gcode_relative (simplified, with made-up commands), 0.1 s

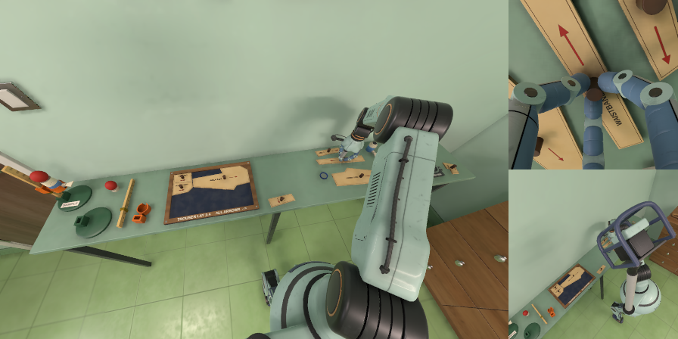R 511 -353 25, 1 0 -100, 50 -86 0, 10, tips 0 -12 147, 12 7 147, -12 7 147. Base. Camera 43 197 713, 57 -10 -82, -17 -98 0

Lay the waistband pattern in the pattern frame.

G91 G1 X-0.6 Y2.3 Z12.4 A0.0 B0.0 C1.0 S0.0
